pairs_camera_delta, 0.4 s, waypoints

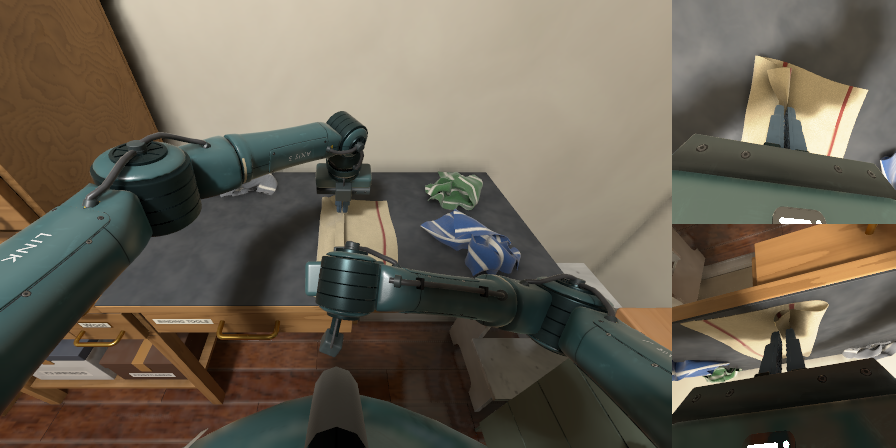R 13 93 495, 0 15 99, -100 1 0, 8. L 15 -41 647, -1 54 84, 100 1 0, 3. Base. Head 0 42. Camera 1291, 0 -74 -67

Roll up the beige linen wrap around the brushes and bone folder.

R: position x=+19 y=-1 z=+0 grip=+14 | L: position x=+19 y=-1 z=-1 rotation rx=-0.1 ry=+0.0 rz=+0.0 grip=+18 | base forward=+0 left=+0 turn_left=+0.0
